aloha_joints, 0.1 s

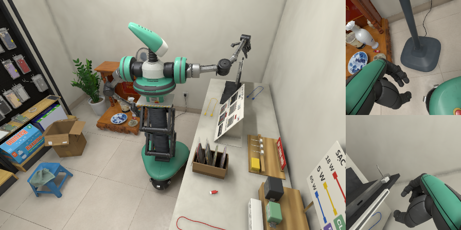R joints 104 88 -74 63 80 -70 -36, 436 -729 1210, 5 -38 -92, 100 3 4, 20, tips 15 22 124, 16 72 126, 6 43 74, -10 40 66, -21 39 60. L joints 3 52 -65 82 -4 -23 95, 226 276 556, -24 -23 -94, -94 -18 28, 17, tips 15 -31 124, 24 -62 125, 6 -62 125, -10 -40 66, -21 -39 60. Torso joints 323. Base. Camera -1194 -362 1828, 76 15 -63, 16 -99 -5
[0.047, 0.908, -1.140, 1.430, -0.069, -0.395, 1.655, 0.17, 0.015, -0.031, 0.124, 0.024, -0.062, 0.125, 0.006, -0.062, 0.125, -0.010, -0.040, 0.066, -0.021, -0.039, 0.060, 1.821, 1.529, -1.291, 1.106, 1.394, -1.219, -0.625, 0.21, 0.015, 0.022, 0.124, 0.016, 0.072, 0.126, 0.006, 0.043, 0.074, -0.010, 0.040, 0.066, -0.021, 0.039, 0.060, 0.323, 0.000, 0.000, 0.000]

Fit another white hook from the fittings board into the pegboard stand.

[0.043, 0.909, -1.138, 1.432, -0.074, -0.394, 1.658, 0.18, 0.015, -0.031, 0.124, 0.024, -0.062, 0.125, 0.006, -0.062, 0.125, -0.010, -0.041, 0.066, -0.021, -0.039, 0.060, 1.822, 1.536, -1.290, 1.113, 1.396, -1.219, -0.623, 0.21, 0.015, 0.022, 0.124, 0.015, 0.071, 0.126, 0.006, 0.043, 0.074, -0.010, 0.040, 0.066, -0.021, 0.039, 0.059, 0.323, -0.012, -0.003, -0.075]
